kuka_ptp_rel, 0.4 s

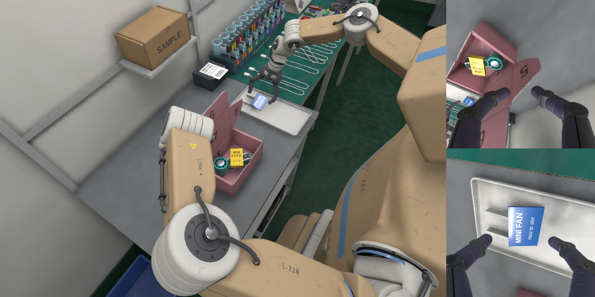R joints 102 33 -128 59 -44 28 -60, 563 -342 852, 23 24 -94, -96 -9 -26, 81, tips 0 -49 146, 0 48 146. L joints 123 23 -113 85 -58 21 26, 521 144 1032, 29 -29 -91, 69 72 -1, 30, tips 0 23 146, 0 -23 147. Torso joints 462. Base. Camera 179 406 1644, 37 -45 -81, -82 -56 -7

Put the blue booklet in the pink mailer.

R: PTP_REL {A1 -2.02, A2 -0.32, A3 0.18, A4 -0.98, A5 1.31, A6 -0.56, A7 -0.16}
R: GRIP(60.6)
R: SET_thumb({thumb_x 0.0, thumb_y 12.4, thumb_z 0.1})
R: SET_index({index_x 0.0, index_y -12.5, index_z 0.1})
L: GRIP(30.1)
